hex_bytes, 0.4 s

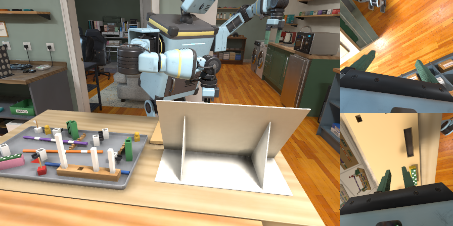R 161 367 854, 1 100 -1, 13 1 99, 30. L 600 109 1325, 0 100 0, 79 0 62, 110. Base. Camera 1339, 0 40 92, 100 -1 0

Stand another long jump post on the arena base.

C834B3607800800800B9E800800800800800800000800800800
